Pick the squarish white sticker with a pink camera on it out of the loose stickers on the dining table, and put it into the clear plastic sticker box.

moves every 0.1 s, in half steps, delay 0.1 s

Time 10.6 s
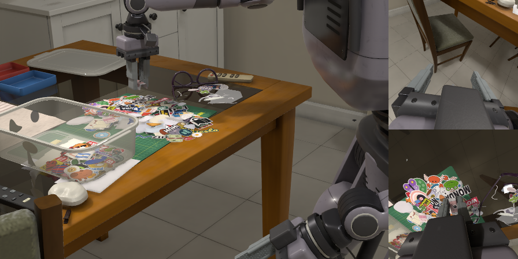C523 R464628622496600499582504557021e537571628 L513650448419559507509500600094e628602437

R478434438499500498500
R473440418
R470452407501500497500
R469462405
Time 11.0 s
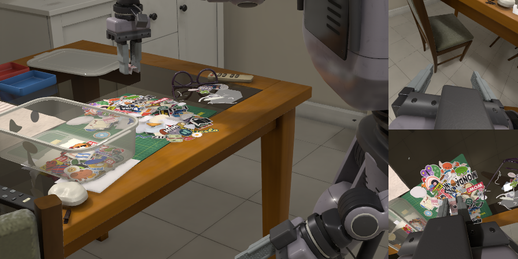C523 R459615609497600498582504557021e531570625 L513650448419559507509500600094e628602437

R467470402
R469476401
R468482399502500499500
R467488398e445494433
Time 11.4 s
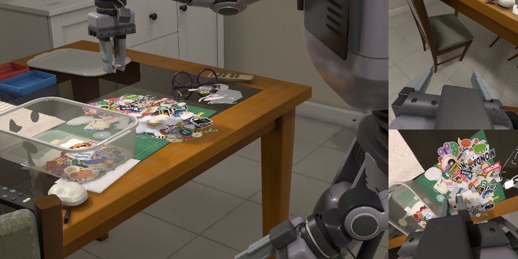C523 R453608589498600499582502557021e518571614 L513650448419559507509500600094e628602437

R467492398
R468500399500500500500
R468512399
R468530404
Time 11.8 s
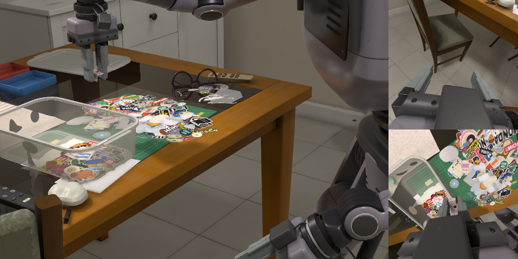C523 R445607567499600500582501557021e507570598 L513650448419559507509500600094e628603437

R472546413500500500500
R479570435
R486590457500498500500
R491594479
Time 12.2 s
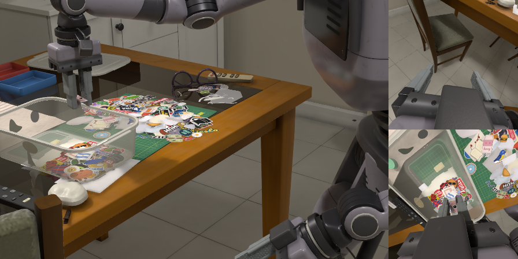C523 R439616548500600500582500557021e502571582 L513650447419559507509500600094e628603437

R497584492500500500500
R500562500
R500540500
R498520501
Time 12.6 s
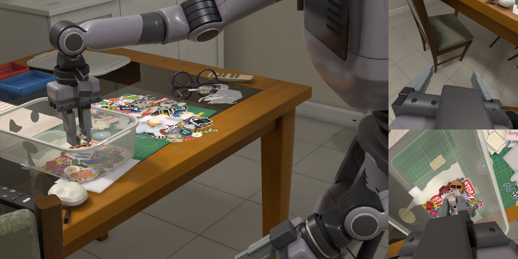C523 R439634545500600500582500557021e503576575 L513650448420559507509500600094e628603437

hold
hold
hold
hold
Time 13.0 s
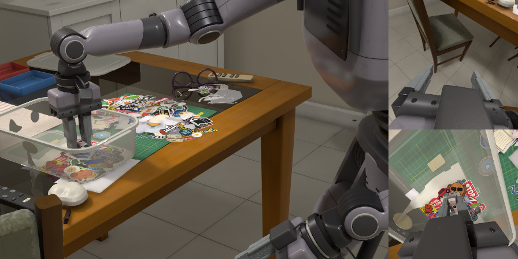C523 R438636545500600500582500558021e504577575 L513650448419559507509500600094e628603437

R500500500500500500534
hold
hold
hold
hold
